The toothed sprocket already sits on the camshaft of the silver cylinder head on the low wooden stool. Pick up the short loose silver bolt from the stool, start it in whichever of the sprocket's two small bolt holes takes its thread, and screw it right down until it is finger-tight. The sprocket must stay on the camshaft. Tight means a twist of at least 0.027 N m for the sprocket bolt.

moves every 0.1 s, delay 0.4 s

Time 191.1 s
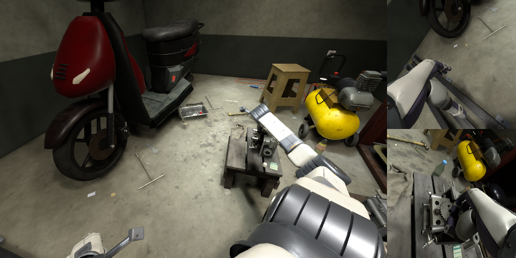C536 R595640423507600504570492571004t518532606i519558608m506545563r490541557l478542551e592599323 L441638287500600500569500427096t515512623i521394624m504394625r487393622l472396602e459644207

Rm500498507r500499504l500499503
Rm500498508l500498506
Rt500505500i500495500m500500507r500499507l500499506
Ri500495500l501499505
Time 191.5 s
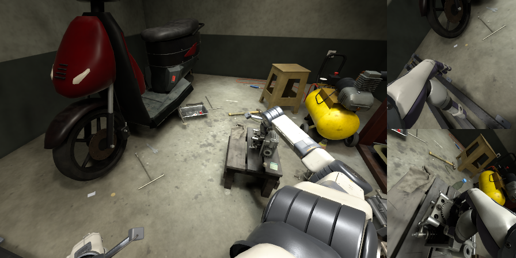C536 R595640423508600505537493592006t518531606i519559609m506545563r490541557l478542551e598597317 L441638287500600500569500427096t515512623i521394624m504394625r487393622l472396602e459644207

Rt500499500i500495500
Ri500495500
Ri501495500
Rt500501500i500500499
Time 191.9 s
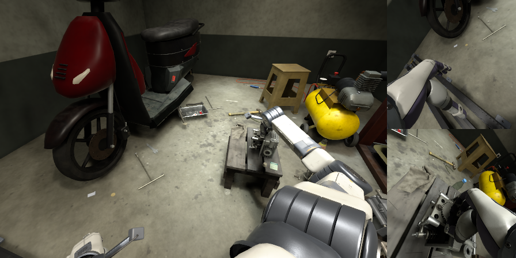C536 R595640423507600505537492593001t518534606i518558608m507543573r490540564l478539558e598597316 L441638287500600500569500427096t515512623i521394624m504394625r487393622l472396602e459644207

Rt500503499i500498498m500500499r500500499l500500499
Rt501506498i501496497m500500497r500500497l500500497
R500501499501509501500l501500497
R500501499502528502500t500502499i500498499m500500497r500500497
R499501499503545503500t500501499m500500497r500500497l501500498
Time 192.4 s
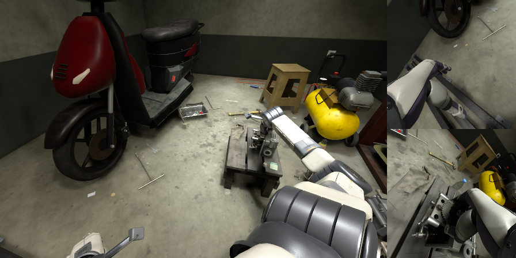C536 R595640424507600505537492592001t518533606i519555608m507543574r490540566l479539560e598597317 L441638287500600500569500427096t515512623i521394624m504394625r487393622l472396602e459644207

R499501499503553502500m500500497r500500497l500500498
R500501498503555502500t500502499i501497498m500500497r500500497l500500498
R500501498504554502500i501496498m500500497l500501498
R499500499503543502500t500503499m500500497r500501498l500501498
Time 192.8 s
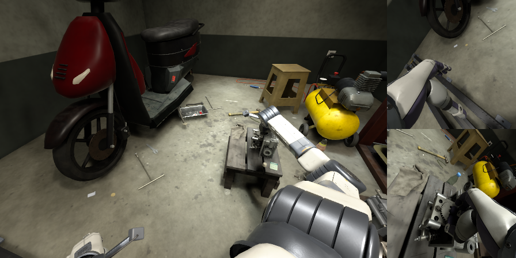C536 R595640423507600505551492585000t518535606i519555608m507543571r490540563l479539557e597598318 L440638287500600500569500427096t515512623i521394624m504394625r487393622l472396602e459644207

R498500500501525501500t500504498i500495498m500500497r500501498l500501498
R499500500i501495497l500501498
Rm500501498r499501498
Rt501503498l500501499
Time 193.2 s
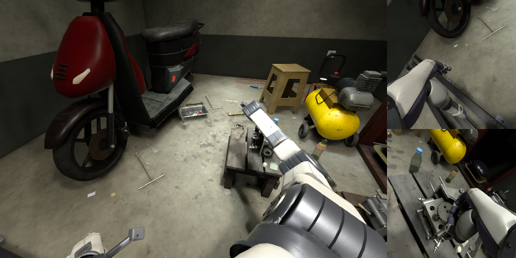C536 R595640423507600505596492528000t518535606i519555607m507544567r490540560l479539554e583600331 L441638287500600500569500427096t515512623i521394624m504394625r487393622l472396602e459644207

R500500500500497500500t500502499i500497499r500501499
R501500501499482499500t500501500i500499500r501500500
R501500501498463498500t500499500i500501500m500499501r501499501l500499501e538498474
R501501501496450497500t500497500i500503499r500499501
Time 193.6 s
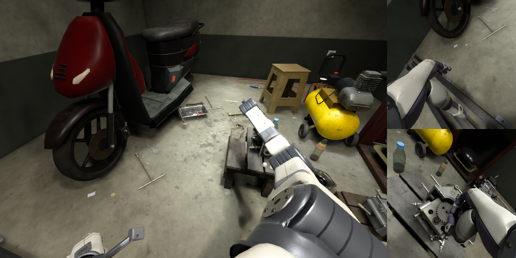C536 R594640422507600505600493506000t517535606i519555608m507544564r490541557l479541552e576599335 L441638287500600500569500427096t515512623i521394624m504394625r487393622l472396602e459644207

R501500501496446497500t500496500i500504500
R500500502496446498500
R500499502497450498500
R501499502499466498500
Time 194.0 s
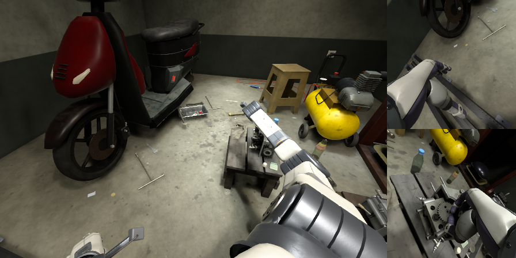C536 R595640423507600505595492531000t518534606i519555608m507544563r491541557l478541552e583600330 L441638287500600500569500427096t515512623i521394624m504394625r487393622l472396602e459644207

Ri500501500
Rt500502500i499502500m500500505r500500503l500500502
R500500500500500501500m500500506r500499504l500500503
R500500500m500500506l500499503
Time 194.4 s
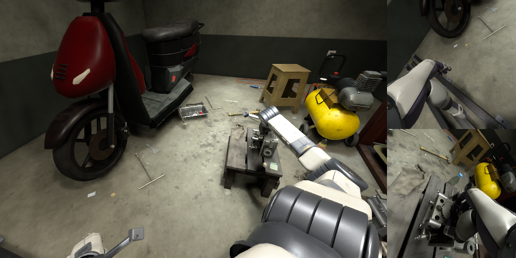C536 R595640423508600504543493590005t518531606i519559608m507544564r491540558l478540552e597597318 L441638287500600500569500427096t515512623i521394624m504394625r487393622l472396602e459644207

Rm499500505r499501504l500500502
Rt500505500i501495500m499500504r499501505l501499504
Rl501499504
Rt500499500i501495500r500500502
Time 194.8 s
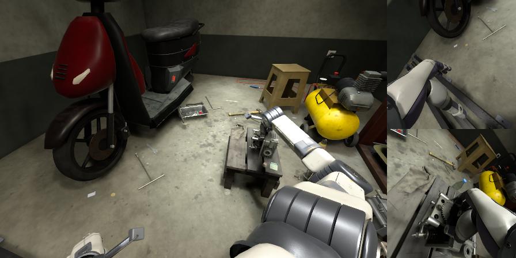C536 R595640424507600505537492593005t518532606i518561608m507543569r491540561l478540555e599597316 L441638287500600500569500427096t515512623i521394624m504394625r487393622l472396602e459644207

R500501500i500495500
Ri500495500
Rt500501500i500499499
Rt500504499i500498498m500500499r500500499l500500499
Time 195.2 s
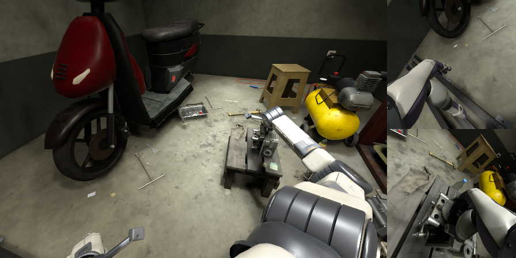C536 R595640423507600505537492592001t517534607i519557608m506543574r490540566l479539559e599597316 L441638287500600500569500427096t515512623i521394624m504394625r487393622l472396602e459644207

Rt501506498i501496497m500500497r500500497l501500497
R500500499500509500500
R500501499501528501500t500501499i500498498m500500497r500500497l501501497
R500501499503544502500i500498499m500500497r500500497l500500497
R500501498504553503500m500500497l500500498e472503529
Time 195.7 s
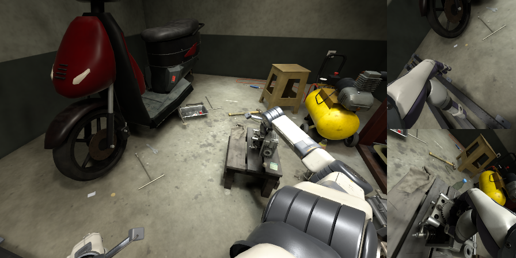C536 R595640424507600505537492592000t518533606i519555608m506543573r490540566l479539559e599597316 L441638287500600500569500427096t515512623i521394624m504394625r487393622l472396602e459644207

R499500498504555503500t500502499i501497498m500500497r500500497l500501498
R499500499504555502500i501496498m500500497
R499500499503543501500t500503499m500500497r500501497l500501498
R499499499501523500500i500495497l500501498
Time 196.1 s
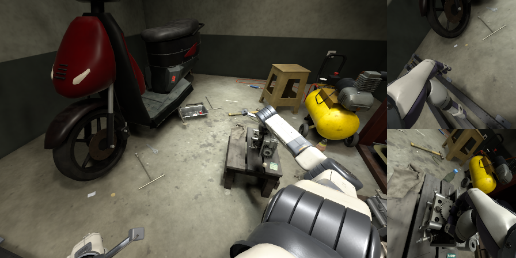C536 R595640423507600505565492575000t518535606i519555607m506543570r490540562l479539555e594598321 L441638287500600500569500427096t515512623i521394624m504394625r487393622l472396602e459644207

R500499500500508500500t501504498i501495497m500501498r500501498
Rt500502499i500497498r500501498l500501499
Rt500501499
Rt500500499i500498499r500501500
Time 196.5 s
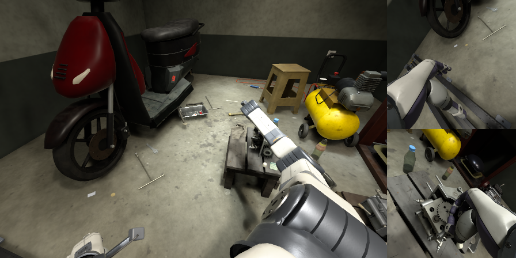C536 R595640423507600505599492513000t518535606i519555608m506543566r490540559l479540553e579599334 L441638287500600500569500427096t515512623i521394624m504394625r487393622l472396602e459644207

Rm500500502r500500501l501499501
Rr500500502l501499502
Rt500501500m500500502
hold
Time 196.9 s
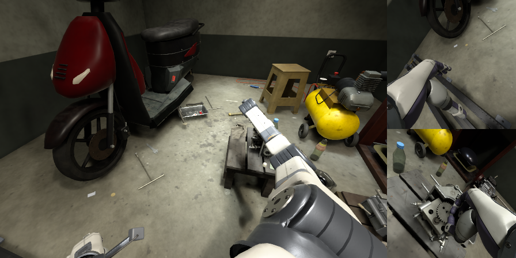C536 R594640422507600505600492506000t518535605i519555608m506544564r490542557l478542551e577599335 L441638287500600500569500427096t515512623i521394624m504394625r487393622l472396602e459644207

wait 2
R501499500499480499500i500499499
R502500501497460498500t500500499i500499500
R501500501496448497500t500498500i500502500
R501500502496446497500t500496500i500504500
R500500501496446498500
R500499501497450498500
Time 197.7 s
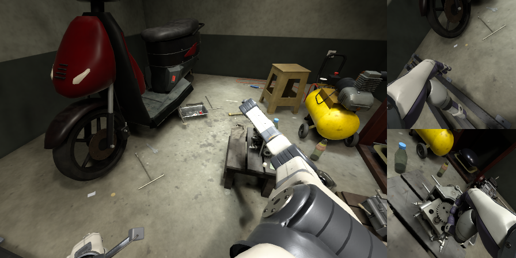C536 R595640423507600505599492515000t518535606i519555608m506544566r490542559l479541553e579599334 L441638287500600500569500427096t515512623i521394624m504394625r487393622l472396602e459644207

R501499501498466499500t500502500i499503500m500499503r500500502l500500502
R501499501500485499500m500499505r500499505l500498503
Rm500500506l501498503
Rm500500502r500499504l501498503
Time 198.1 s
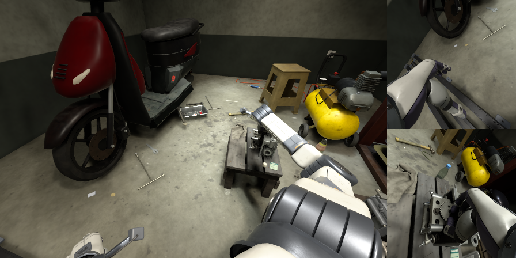C536 R595640423508600505570491571004t518532606i519558608m506544566r490542559l479541553e595597320 L440638287500600500569500427096t515512623i521394624m504394625r487393622l472396602e459644207

Rm500500502l500500502
Rm500500502r500500502
Rl500501501
R500502499
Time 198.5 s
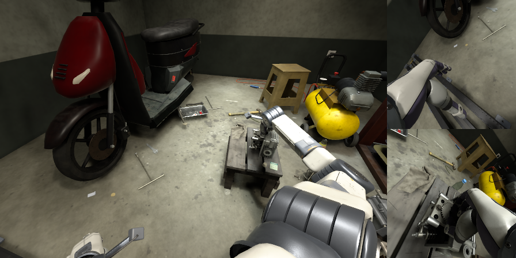C536 R595639424508600505537492593004t518533606i518561608m506543570r490541562l479539556e599596317 L441638287500600500569500427096t515512623i521394624m504394625r487393622l472396602e459644207

hold
hold
hold
Rt500504501i501495500m500500501l500500501
Ri501494500
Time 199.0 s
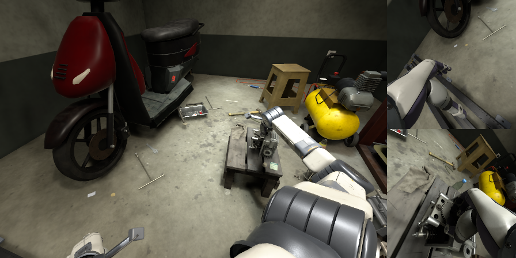C536 R595640423508600505537492592004t518533606i518562608m506543573r490541566l479539559e599596316 L441638287500600500569500427096t515512623i521394624m504394625r487393622l472396602e459644207

Rt500500501
Rt500498499i501494499
Rt500499499i500498499
R500501500t500503498i500497498m500500499r500500499l500500499
R500501500500502500500t500505498i500496497m500500497r500500497l501500497
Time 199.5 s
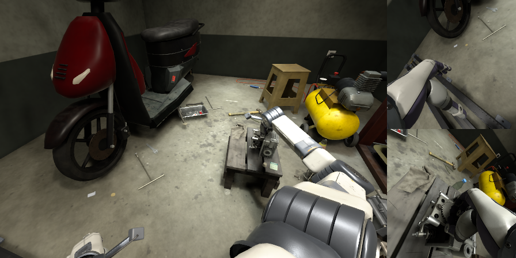C536 R595640423508600505537492592001t518535607i519558608m506543574r490541566l479539559e599597316 L441638287500600500569500427096t515512623i521394624m504394625r487393622l472396602e459644207

R500501499501518501500t500502499i500498498
R500501499502537503500t500502500i500497499m500500497r500500497l501500497e486501516
R499501498503550503500m500500497r500500497l500500498
R500500498504555502500t501503499i501496498m500500497l500500498
R499501499504556502500i501496498m500500497r500500497l500501498
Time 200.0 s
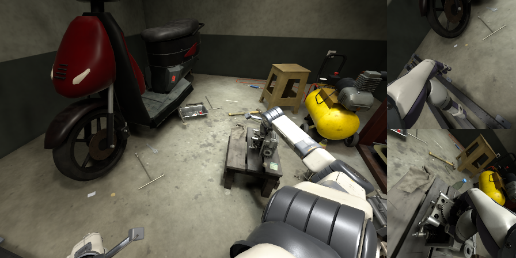C536 R595640423508600505537492592000t517534606i519555608m506543573r490541565l479539559e599597316 L441638287500600500569500427096t515512623i521394624m504394625r487393622l472396602e459644207

R499500499503551502500t501504498i501495497m500500497l500501498
R498500499502533501500t501505498m500500497r499501497l500501498
R499500500501514500500i501494497m500500497l500501498
R500500500500503500500m500501498
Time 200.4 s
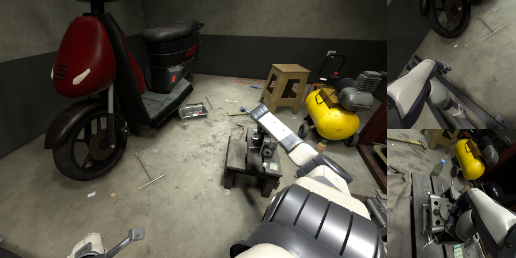C536 R595640423507600505584492553000t517535606i519555608m506543569r491540561l479539555e590598325 L441638287500600500569500427096t515512623i521394624m504394625r487393622l472396602e459644207

R500500500t500503499i501496498m500501498r500501499l500501499
Rt500501500i500498499m500501499r500502499
R500500500499491500500i500499500m500500501r500501500
R501500501498472499500t500501500m500499501r500499500
